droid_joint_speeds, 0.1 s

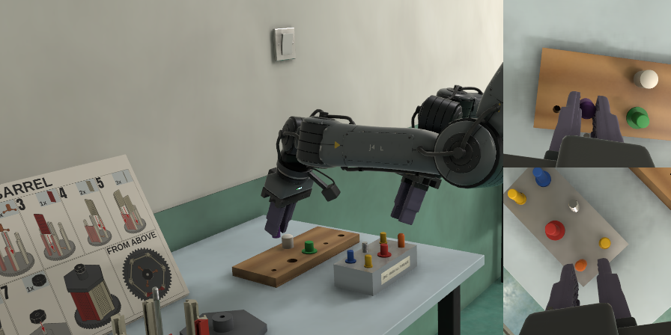R joints -14 24 -28 125 -37 -73 46, 319 -91 106, 35 20 -91, 48 -88 0, 23. L joints 25 -2 -32 73 -28 -68 32, 566 -40 98, 35 -21 -91, -50 -86 0, 16. Torso joints 547. Base. Camera 289 1142 490, 26 -94 -21, -97 -25 -7

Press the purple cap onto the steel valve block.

[-0.34, 0.02, 0.44, 0.27, -0.04, 0.00, 0.13, 0.76, -0.54, 0.08, 0.06, 0.84, -0.28, -0.41, 0.04, 1.00, 0.000, 0.000, 0.000, 0.00]
